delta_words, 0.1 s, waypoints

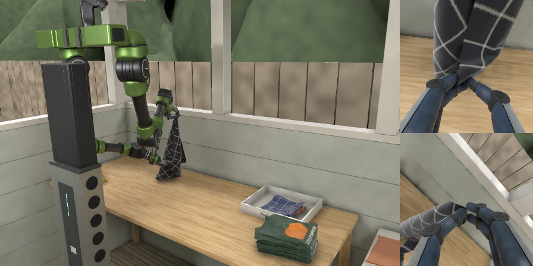R -164 412 2076, 44 50 75, 77 -64 -3, 0, tips 0 -9 147, 12 8 148, -12 6 148. L -247 716 2016, 47 59 65, 81 0 -59, 0, tips 0 4 145, 12 -4 148, -12 -3 146. Base. Camera 1659, -1 25 97, 100 2 0

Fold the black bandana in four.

R right 35 near 26 tipaway 2 cw 4 tipleft 5 open 1t500514494i500489495m500488495 L left 29 up 39 near 19 cw 1 tipleft 1 open 1t500491496i500510495m500505499 B499501500
